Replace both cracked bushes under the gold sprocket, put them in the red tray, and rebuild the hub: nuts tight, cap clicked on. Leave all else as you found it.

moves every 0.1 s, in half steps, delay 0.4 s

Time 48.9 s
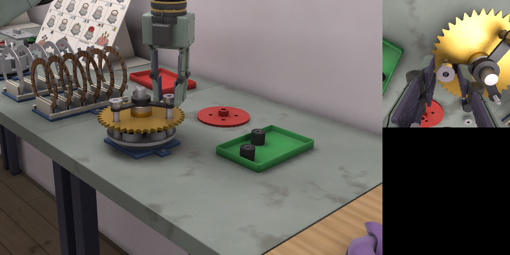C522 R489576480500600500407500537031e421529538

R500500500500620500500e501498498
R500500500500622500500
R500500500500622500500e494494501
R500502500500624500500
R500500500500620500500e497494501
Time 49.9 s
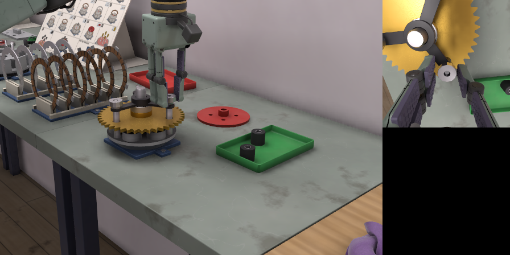C522 R489576480500600500587500549031e423534539

R500500500500612500482
R499498502500570500500
R500500500500516500500
R500500500500450500500
R500500500500404500500
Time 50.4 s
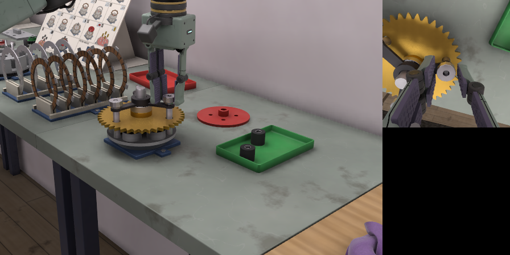C522 R489576480500600500583500444031e423533539

R500500500500380500500e483454494
R500500500500376500500
R499500502500376500500e490470494
R499500502500378500500e497490498
R497500501500380500500e497498501
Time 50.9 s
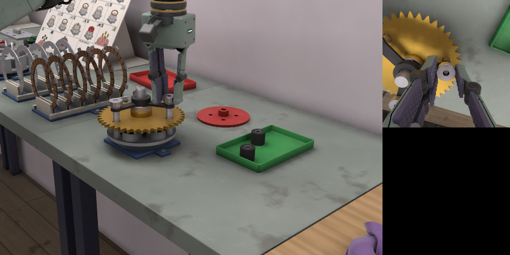C522 R489575480500600500594500466024e422531538

R497500501500378500500e500500500
R497500501500378500500e500502500
R497500501500376500500e500502500
R498500499500378500500e500500500
R498500499500380500500e500500500
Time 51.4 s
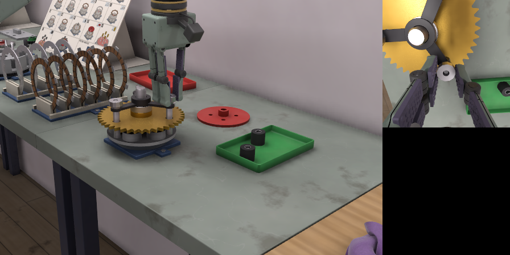C522 R490575480500600500571500570024e420525537

R497500498500380500500e499500502
R497500498500380500500e499502502
R497500498500378500500e499502502
R498500499498380499500e500502500
R498500499498380499500e499500502
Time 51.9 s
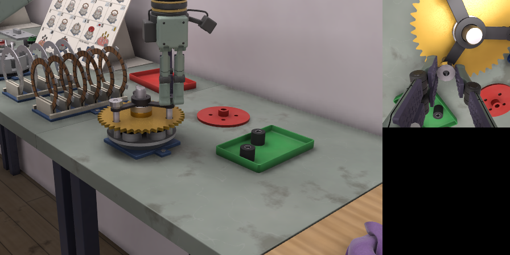C522 R490575481500600500478500597024e420525537

R499500497498380499500e500500500
R499498497498376499500
R499492497498386499500e489468491
R499478497500426500500
R501468498
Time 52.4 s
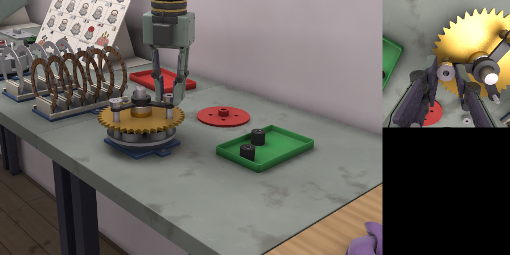C522 R489575481500600501401500513024e420525537

R501476498
hold
R499500502500500500500
hold
R502498501500506500500
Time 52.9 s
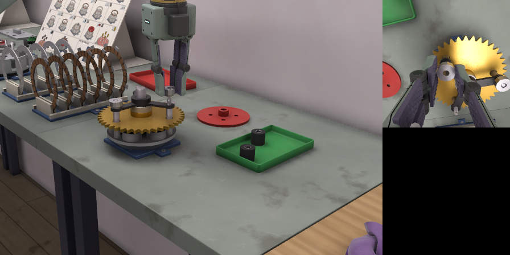C522 R489571480500600500414500450024e418519535

R512492508500536500500
R525490516500570500500
R542502524500596500500
R552518531500610500500
R555534533500614500500e539560499
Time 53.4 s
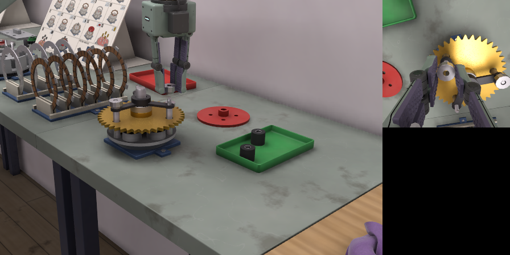C522 R490570480500600500411500454024e418518535

R555546533501616498500
R552556531501616498500
R545562526501616498500
R535566520501618498500
R524566515501616498500
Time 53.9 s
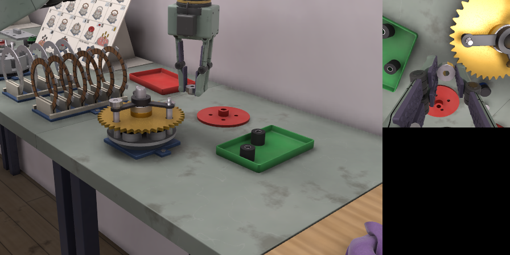C522 R502574488500600499410500543024e426529535

R513558509501606498500
R507550504500590500500
R503540502500556500500
R502530501
R500518500
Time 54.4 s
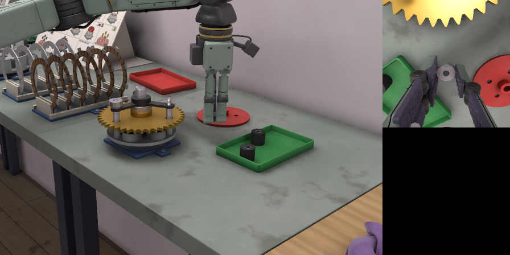C522 R511589493500600500483500599024e432543535

R498506499500500500515
hold
hold
hold
hold
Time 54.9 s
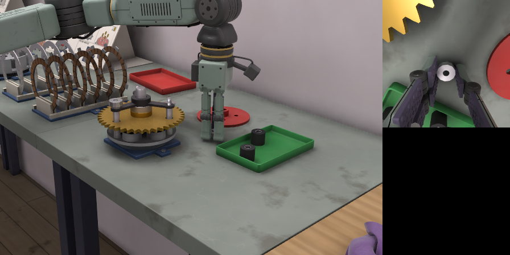C522 R512599494500600500525500597024e433549535

hold
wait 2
R500478500
R500454500500506500500
R497436498500540500500
R489434495500578500500e492460497
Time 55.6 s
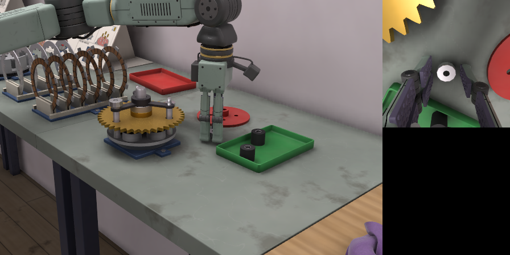C522 R512599494500600500525500597039e432549535

R479434492500604500500e486454500
R470436488500612500500e481444500
R459440483500616500500e475456506
R451446480500616500500
R445452479501618503500e472474511
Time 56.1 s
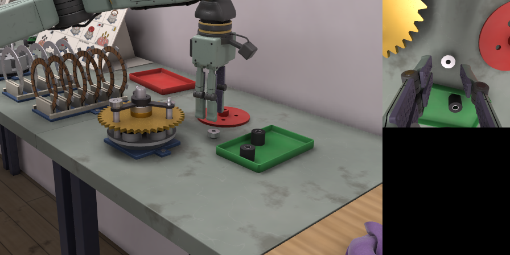C522 R510585493500600500560500580039e432542535

R443460478501616503500e469472511
R437464476499618502500
R435468475499616502500e470486514
R433474474499616502500e474488512
R433476471502616501500e472486511
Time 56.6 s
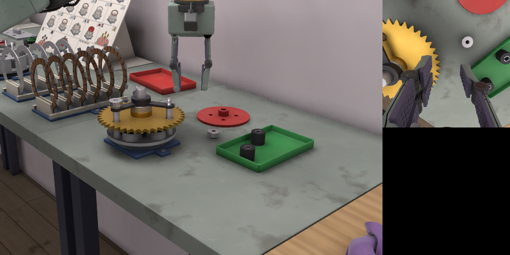C522 R498571488500600500599500487039e426532536

R432484473499618502500e475496513
R432490473499618502500e476496511
R437498476499614502500e481506511
R443506478501616503500e494526513
R457516482501610503500e495520511
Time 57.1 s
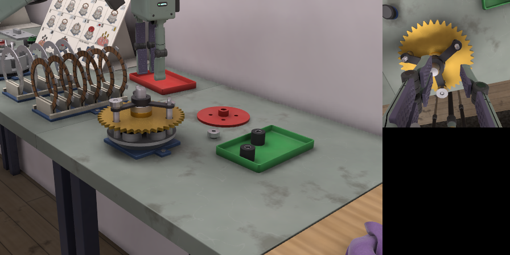C522 R480563481501600501537500407039e418528540

R470524488499598502500e498524511
R484526495499560502500e503524507
R496524500
R500514500500502500500
hold
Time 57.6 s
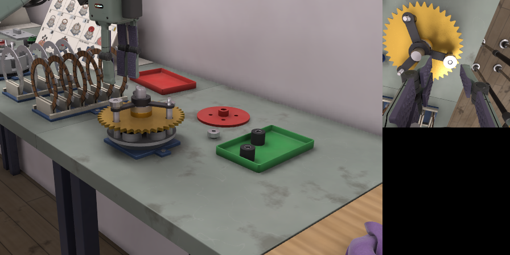C522 R466564476500600501440501420039e413531543

R500500500
hold
R503502499
R501512498
R503524499
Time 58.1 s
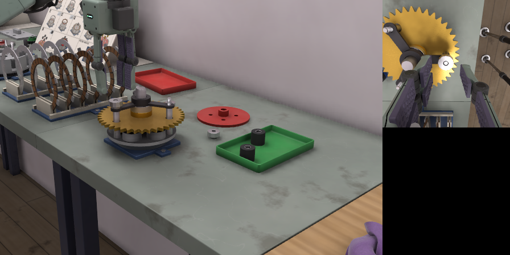C522 R465568475500600500426500433039e413534544

R503536499
R500540500500500500473
R500526500
R500510500
hold
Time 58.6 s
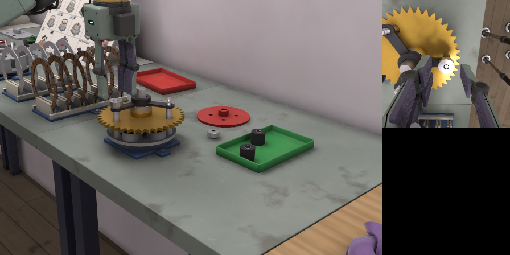C522 R465572475500600500426500433039e414536545

hold
hold
hold
hold
R502500501500492500500
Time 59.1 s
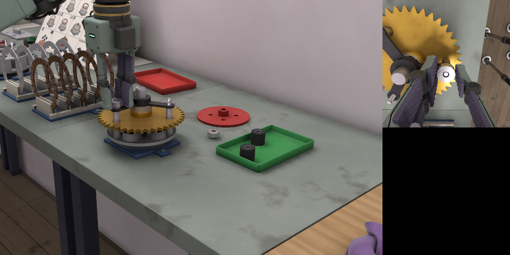C522 R465577475500600500426500433024e414539546

R502500501500450500500
R502500501500404500500
R502500501500382500500e473444494
R502498501500376500500
R502498501500376500500
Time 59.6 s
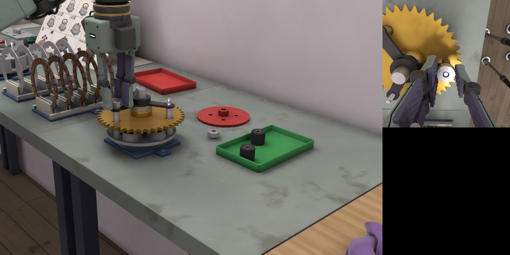C522 R465577475500600500427500431023e414539546

R502498501500374500500e483466494
R500498500500376500500e498496499
R500498500500376500500e503502499
R500498500500376500500e503502499
R500498500500376500500e501498498
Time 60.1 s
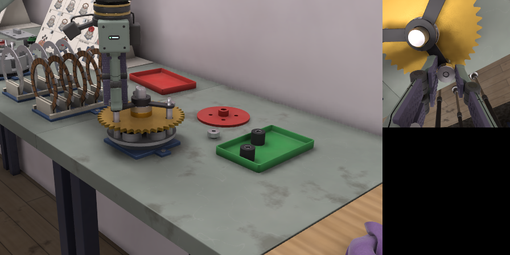C522 R465576475500600500529500404023e407526544

R500498500500378500500e499494497
R501498498500378500500e501498498
R501498498500380500500e504506500
R501498498500380500500e499494497
R501498498500376500500e501496498
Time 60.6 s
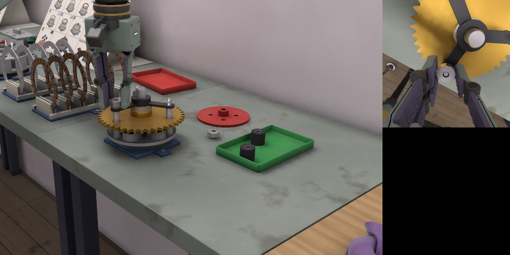C522 R465576475500600500597500474023e407525544

R501498498500376500500e506504499
R503498499500380500500e503500499
R503498499500380500500e501498498
R503498499500376500500e501498498
R503498499500374500500e498496499
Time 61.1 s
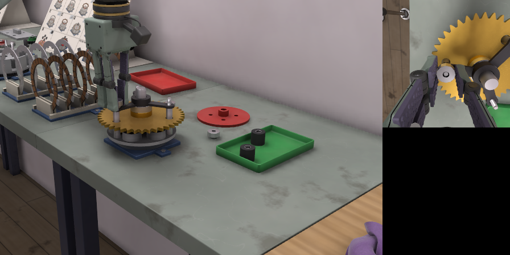C522 R465576475500600500556500583023e407524544

R503498499501374498500e500500500
R503498499501378498500e503506502
R503498499501378498500e498494499
R503498499501376498500e498494499
R503498499501376498500e493484496
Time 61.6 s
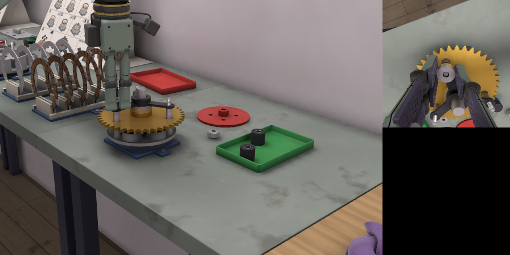C522 R465576475500600500450500587023e407524544

R502498501500384500510
R502498501500428500507
R502498501501474498500
hold
hold
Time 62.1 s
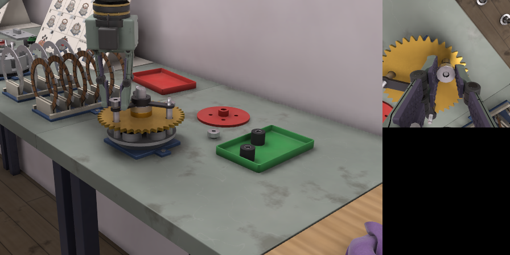C522 R465576475500600500400500493024e407523543

hold
R500500500500550500500
R497500501500600500500e523554517
R498500499500622500500
R500502500500622500500
R500500500502622501500e523542505
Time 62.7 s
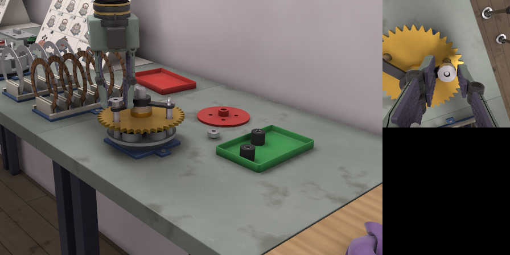C522 R465576475500600500404500472031e404519542

R500500500502624501500e515526502
R500500500500624500500e503504499
R500500500500622500500e497496501
R500500500500622500500e498494499
R500500500500624500500e497496501
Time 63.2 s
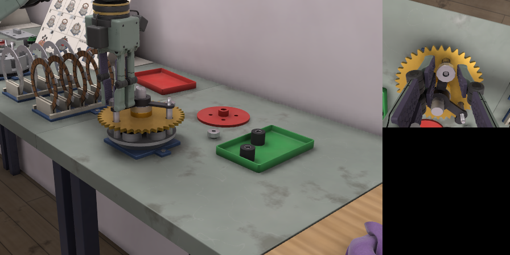C522 R465576475500600500425500567031e410532545

R500500500500620500500e502506501
R500500500500622500500e500500500
R500500500500624500500e504508500
R500500500500622500500e500500500
R500500500500622500500e496492500
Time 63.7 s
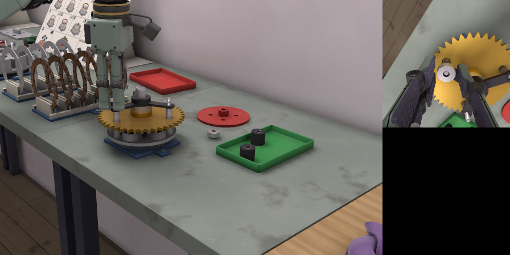C522 R465576475500600500528500596031e411533545

R500500500500620500500e500500500
R500500500500624500500e500500500
R500500500500624500500e503504499
R500500500500622500500e499502502
R500500500500622500500e500500500
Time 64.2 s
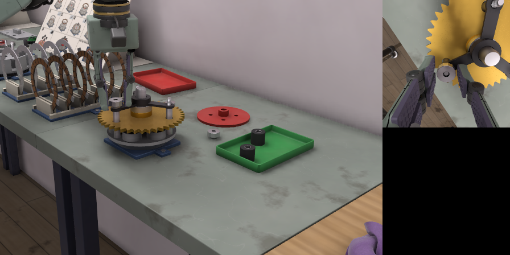C522 R465576475500600500599500517031e411533545

R500500500500622500500e500500500
R500500500500616500482e497490498
R500500500500570500500
R500500500500514500500
R500500500500450500500
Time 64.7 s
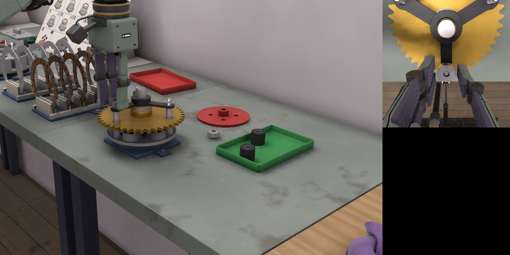C522 R465576475500600500558500419031e411533545

R500500500502402501500e478448490
R500500500502382501500e481452488
R499500502500376500500e488474492
R499500502500376500500e497498501
R499500502500380500500e501506503
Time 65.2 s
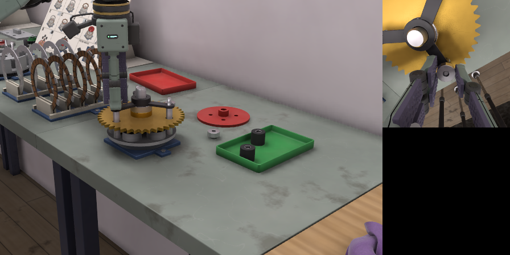C522 R465576475500600500514500401024e410531545

R499500502500378500500e498496499
R499500502500380500500e498498499
R499500502500376500500e500502500
R499500502500378500500e500502500
R499500502500380500500e502504501
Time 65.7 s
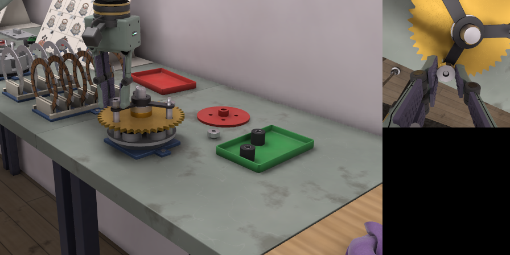C522 R465576475500600500597500476023e407525544

R500500500500376500500e498496499
R500500500500376500500e498496499
R500500500500378500500e502504501
R500500500500380500500e503508502
R500500500500378500500e500500500
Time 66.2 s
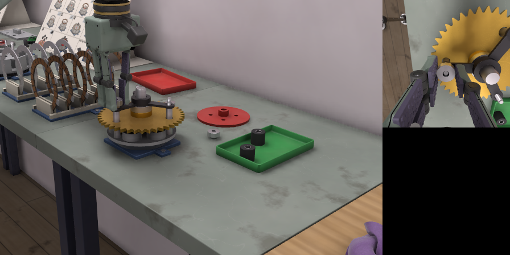C522 R465576475500600500565500576023e407525544

R500500500500376500500e500500500
R500500500500376500500e498496499
R500500500500376500500e500498500
R500500500500376500500e503506502
R500500500500378500500e497492498
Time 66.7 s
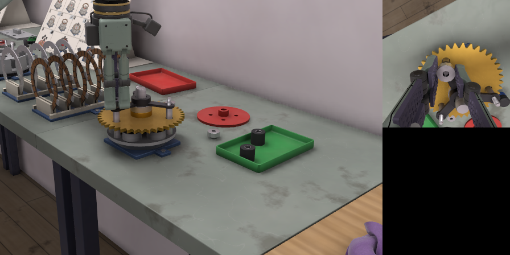C522 R465576475500600500460500592023e407525544

R500500500500388500510
R500500500500428500507
hold
R500498500500496500500
hold
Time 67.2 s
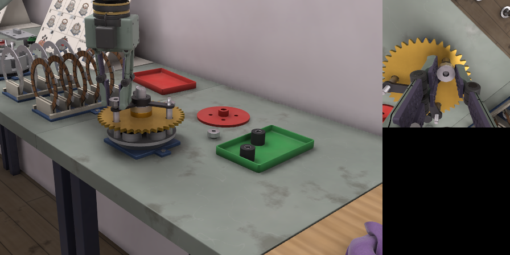C522 R465576475500600500400500503023e407524544

hold
hold
R500502500500550500500e515532510
R500502500500600500500
R502502501500620500500
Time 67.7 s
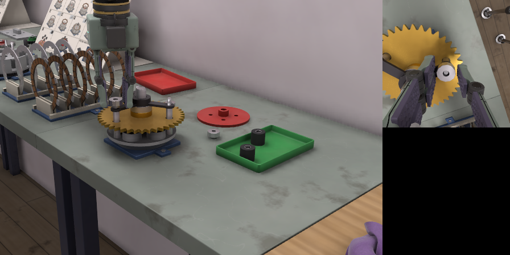C522 R465576475500600500404500472031e404519542

R500500500500624500500e530560509
R501500498500622500500e518536505
R500500500500622500500e512520500
R500500500501622498500e504502498
R500500500500624500500e503502499
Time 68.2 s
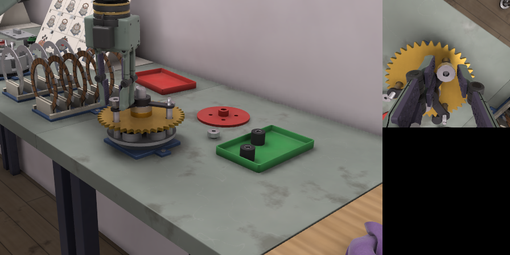C522 R465576475500600500404500528031e408528545

R500500500502622501500e501496498
R500500500500624500500e497490498
R500500500500622500500e499502502
R500500500500620500500e500502500
R500500500500620500500e500500500
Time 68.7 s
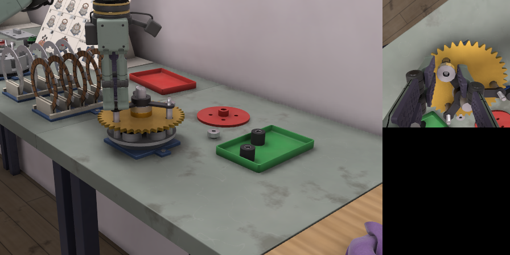C522 R465576475500600500484500599031e411533545

R500500500500622500500e500500500
R500500500500624500500e500500500
R500502500500622500500e500502500
R500500500500622500500e498496499
R500500500500620500500e498496499
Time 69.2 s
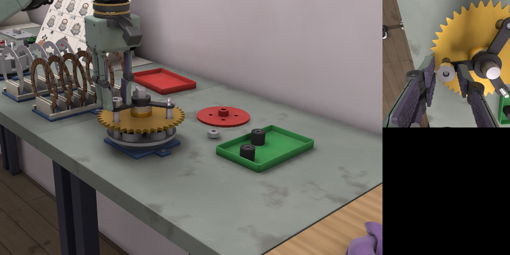C522 R465576475500600500581500558031e411533545

R500500500500622500500e503504499
R500500500500622500500e501500498
R500500500500622500500e498494499
R500500500502614501482e498492499
R500500500500572500500
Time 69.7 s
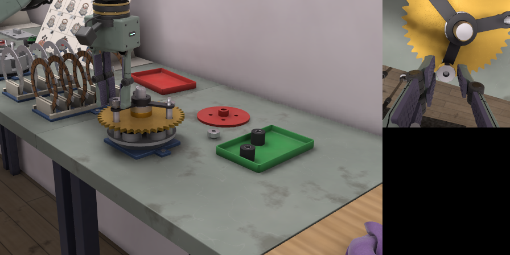C522 R465576475500600500581500442031e411533545

R500500500500516500500
R500498500500450500500
R500498500500404500500
R500498500500382500500
R500498500500378500500e485468493
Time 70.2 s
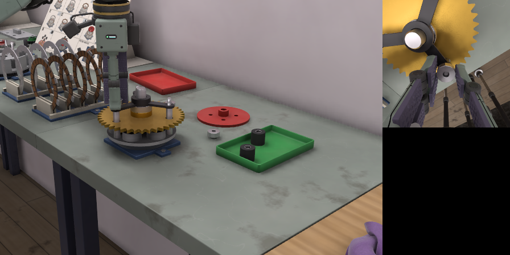C522 R465576475500600500508500400025e411533545

R500498500500376500500e498496499
R500498500500380500500e503502499
R500498500500378500500e501498498
R500498500500378500500e500498500
R500498500500380500500e498496499
